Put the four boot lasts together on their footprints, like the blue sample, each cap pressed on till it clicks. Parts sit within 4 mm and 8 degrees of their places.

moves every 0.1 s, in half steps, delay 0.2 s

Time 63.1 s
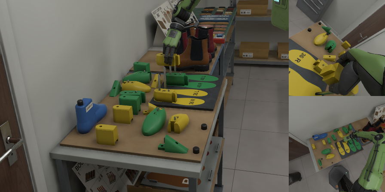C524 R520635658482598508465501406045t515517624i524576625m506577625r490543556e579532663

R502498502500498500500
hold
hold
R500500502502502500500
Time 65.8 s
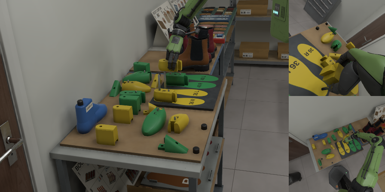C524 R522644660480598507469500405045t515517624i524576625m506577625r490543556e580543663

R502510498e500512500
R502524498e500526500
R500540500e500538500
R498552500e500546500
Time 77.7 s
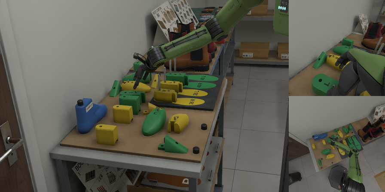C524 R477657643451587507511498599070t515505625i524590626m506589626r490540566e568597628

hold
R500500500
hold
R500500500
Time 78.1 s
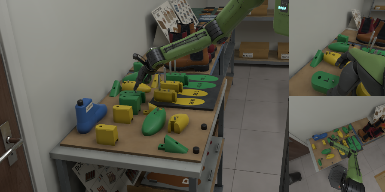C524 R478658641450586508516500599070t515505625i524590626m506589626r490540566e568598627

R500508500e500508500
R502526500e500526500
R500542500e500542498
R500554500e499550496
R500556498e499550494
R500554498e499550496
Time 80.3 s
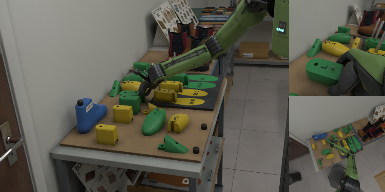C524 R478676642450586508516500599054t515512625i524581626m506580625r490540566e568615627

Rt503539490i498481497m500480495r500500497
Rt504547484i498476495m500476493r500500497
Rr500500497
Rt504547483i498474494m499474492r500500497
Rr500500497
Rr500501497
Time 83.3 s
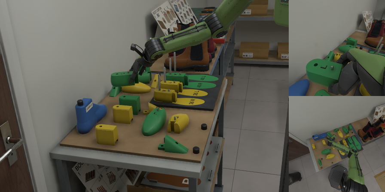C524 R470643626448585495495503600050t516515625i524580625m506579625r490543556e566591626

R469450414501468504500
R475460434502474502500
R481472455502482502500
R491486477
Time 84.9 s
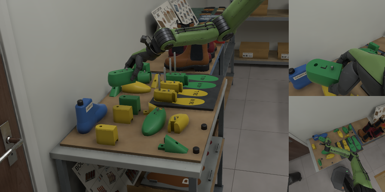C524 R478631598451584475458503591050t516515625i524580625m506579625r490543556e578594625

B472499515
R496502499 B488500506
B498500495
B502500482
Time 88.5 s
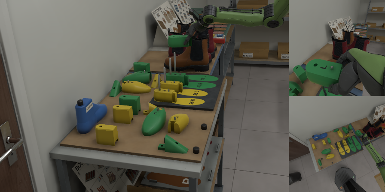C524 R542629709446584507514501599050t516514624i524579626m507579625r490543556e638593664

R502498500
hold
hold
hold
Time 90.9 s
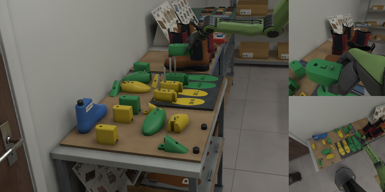C524 R542641709445583507514501599050t516514624i524579625m507579625r490543556e638606664

R500552498e500544498
R500552498e500546498
R500546498e500546500
R500550500e500546498
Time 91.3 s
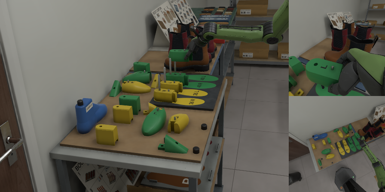C524 R543651709445583507514501599050t517514624i524579625m507579625r490543556e638615664

R498554500e500546498
R498548498e500546498
R500542498t503548482m499476493e500546500
R500542498e500544500
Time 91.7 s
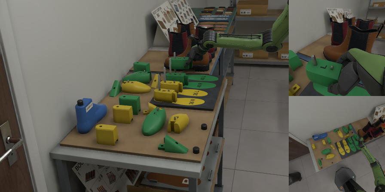C524 R542662709445583507514501599050t517514624i524579625m507579625r490543556e638625664

R500542498e500544500
R500538498e500544502
R500524498e500536502
R500510498e500518502
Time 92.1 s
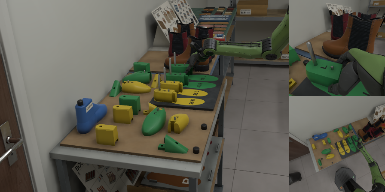C524 R542671709445583507514501599050t516514624i524579626m506579626r490543556e638635664

hold
hold
hold
hold
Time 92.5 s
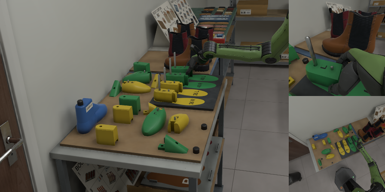C524 R542672709445583507514501599050t516514624i524579626m506579625r490543556e638637664

Rt502526495i499487498m499487497
Rt499500500i500499500m500499500
Rt500499500i500502500m500501500
Rt500498500i500503500m500503500
Rt500498499i500504500m500504500
Rt500492499i500507500m500508500r500499502
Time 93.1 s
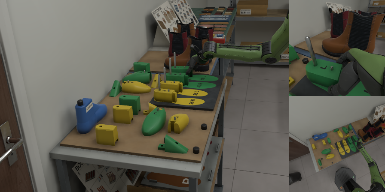C524 R542672709445583507514501599054t516511625i524581626m506580626r490543556e638637664

Rt500491500i500509500m500509500r500499505
Rt499494501i500505500m500505500r500499505
Rt499499501i500501500r500499505
Ri500498500m500499500r500499504
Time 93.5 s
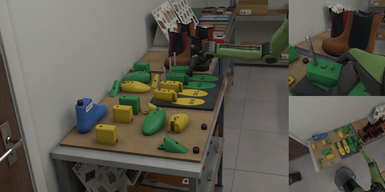C524 R542672709445583507514501599071t516503624i524590626m506589626r490542559e638637664

Rt500502500r500498504
hold
hold
Rr500500501
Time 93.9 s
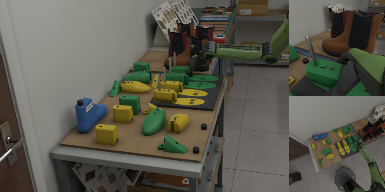C524 R542672709445583507514501599069t515504625i524589626m506589626r490540565e638637664

hold
R500496500
R500486500e500488500
R500472500e500472500
R500458500e500460500
R502450500e500454502
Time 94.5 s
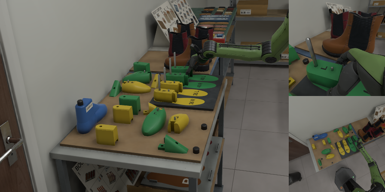C524 R542669709445583507514501599069t515505625i524589626m506589626r490540566e638634664

R502444500e500452502
R500446500e500452502
R500450500e500454500
R500452500e500454500
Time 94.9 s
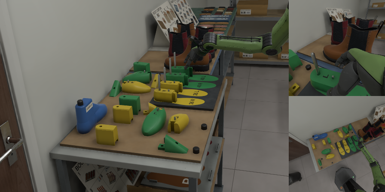C524 R542658709445583508515500599069t515505625i524589626m506589626r490540566e638624665

R500452500e500454500
R500452500e500454500
R502452500e500454500
R502454500e500454500
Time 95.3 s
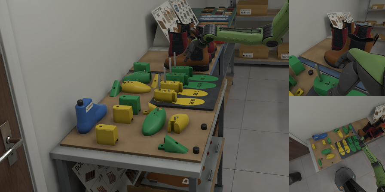C524 R542647708445583508515500599069t515505625i524589626m506589626r490540566e638614665

R500458500e500456500
R500470500e500460498
R500484500
hold
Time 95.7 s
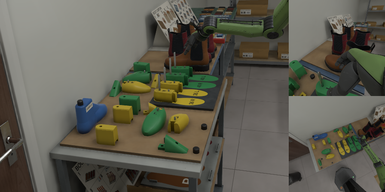C524 R542640708445583507514501599069t515505625i524589626m506589626r490540566e638605664

hold
hold
hold
hold
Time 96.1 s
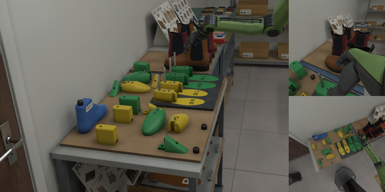C524 R542639709445583507514501599069t515505625i524589626m506589626r490540566e638604664

B500500501
B500500506
B500500513
B500500520
B500500526
R498498498 B500500532
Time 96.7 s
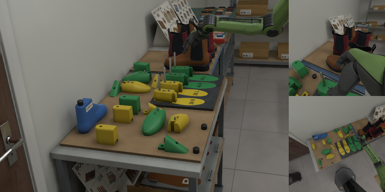C524 R539639706445583506512501599069t515505625i524589626m506589626r490540566e635604664

B500500538
B500500544
R500500498 B500500549
B500500554
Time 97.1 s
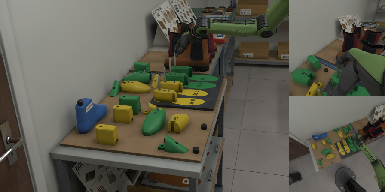C524 R526639693444583501502501600069t515505625i524589626m506589626r490540566e624604660

B500500559
B500500565
R500498498 B500500569
B500500573
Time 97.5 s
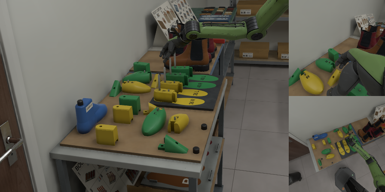C524 R507639668445583491486501599069t515505625i524589626m506589626r490540566e609604651

B500500576
R500500498 B500500579
B500500581
R502500498500498500500 B500500584
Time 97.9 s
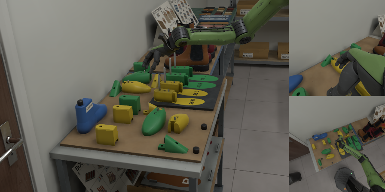C524 R488639631448583480465501594069t515505625i524589626m506589626r490540566e591604636

B500500587
B500500588
R500498498 B500500588
B500500588
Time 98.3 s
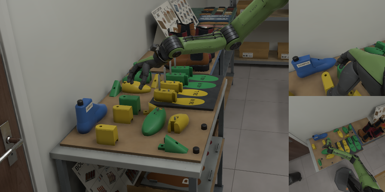C524 R477639585455583468442501582069t515505625i524589626m506589626r490540566e576604616

B500500589
B500500589
B500500587
B500500586
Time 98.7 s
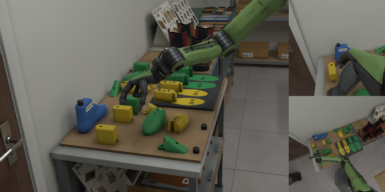C524 R478639536465583457423501564069t515505625i524589626m506589626r490540566e566604591

B500500583
B500500581
B500500578
R500500502500500500500 B500500575
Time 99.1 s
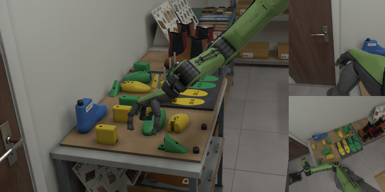C524 R491639491476583450410501544069t515505625i524589626m506589626r490540566e562604566

B500500571
B500500567
B500500562
B500500557
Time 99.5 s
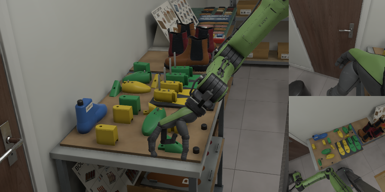C524 R511639455488583446403501523069t515505625i524589626m506589626r490540566e564604544

B500500552
B500500547
B500500541
R498500502 B500500535
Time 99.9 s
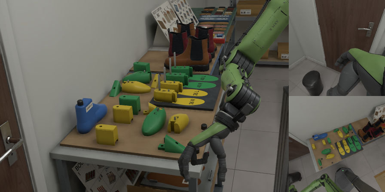C524 R531639431497583445400501507069t515505625i524589626m506589626r490540566e569604528

B500500529
B500500523
B500500516
R498498502500502500500 B500500510
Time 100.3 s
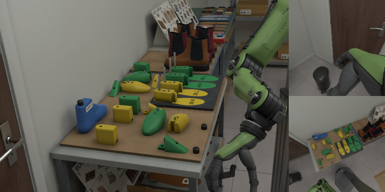C524 R544639419502583445400500497069t515505625i524589626m506589626r490540566e572604520

hold
R500500500500500500500 B495500498
B486500492
B476500487
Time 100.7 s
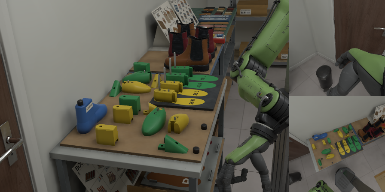C524 R548639416503583445400500495069t515505625i524589626m506589626r490540566e573604519

B467500483
B458501478
R499498506 B450501474
B444502471
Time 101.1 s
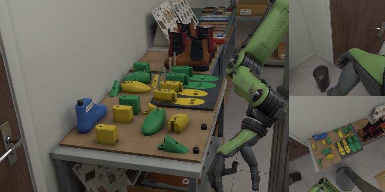C524 R541639431501583445400500499069t515505625i524589626m506589626r490540566e570604536

B439502469
B434502467
B431502467
B428502465
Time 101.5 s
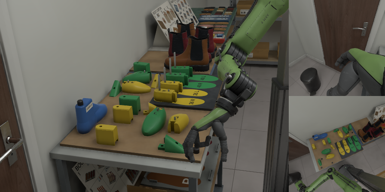C524 R528639467496583445400500508069t515505625i524589626m506589626r490540566e566604570

B427503463
B429502464
B432502466
B434502468
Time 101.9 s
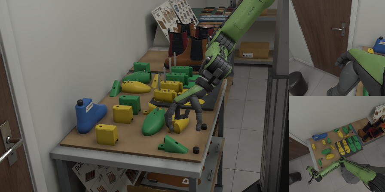C524 R517639513490583445402500518069t515505625i524589626m506589626r490540566e565604611

B438502468
B444502472
B451502476
B459501480
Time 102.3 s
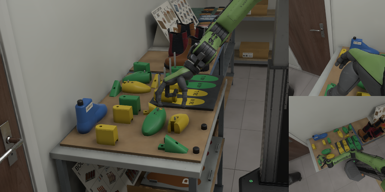C524 R512639554485583446404500527069t515505625i524589626m506589626r490540566e569604646

B468501486
R500500492 B477501489
B486501493
R499502496
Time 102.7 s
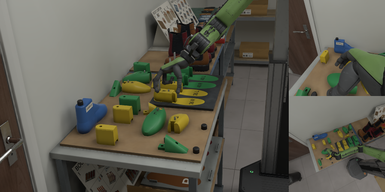C524 R510639579482583447406500533069t515505625i524589626m506589626r490540566e572604665

hold
hold
hold
hold
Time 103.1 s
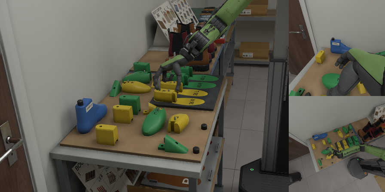C524 R510639582482583448406500533069t515505625i524589626m506589626r490540566e572604667

R490488531502498508500t500497500i500503500m500503500 B500500500
R476478556503496516500t500489500i500511500m500511500
R474466574505490524500
R478458578507484527500
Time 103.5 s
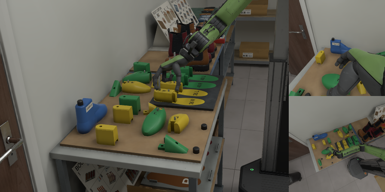C524 R509638585479583448406497533073t515503625i524591626m506591626r490540566e570601673

R490460565509476525500
R503466546512472520500
R510480529513468516500
R512492518516468511500
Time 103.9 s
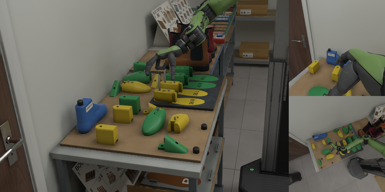C524 R505629601471581449404477516091t515494625i524600626m506600626r490540566e560584692

R505504513518468507500
R497510515518468507500
R479516518519468504500
R464520523522470506500
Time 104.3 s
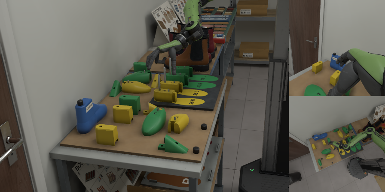C524 R506628604477585453405470493091t515494625i524600626m506600626r490540566e553567696

R445520531522472508500
R432518540522472510500
R422514552522474510500
R420512562523476512500
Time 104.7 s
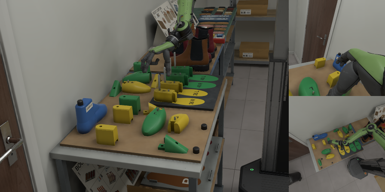C524 R497632609482591462410469468091t515494625i524600626m506600626r490540566e551558695

R422508572523478512500
R430508579523478512500
R439508585522476510500
R451510591522476510500
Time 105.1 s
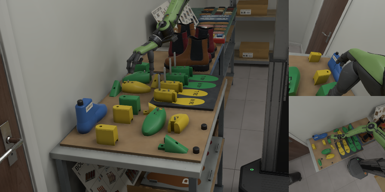C524 R481635624480594474420469448091t515494625i524600626m506600626r490540566e550556694

R463510595524474510500
R476510594524474508500
R485510592525472505500
R495508589525472505500
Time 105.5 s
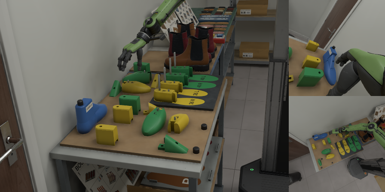C524 R471637643477596486434474429091t515494625i524600626m506600626r490540566e551557696

R504506583523470504500
R509506580523470502500
R513504579522470500500
R516500574522472500500
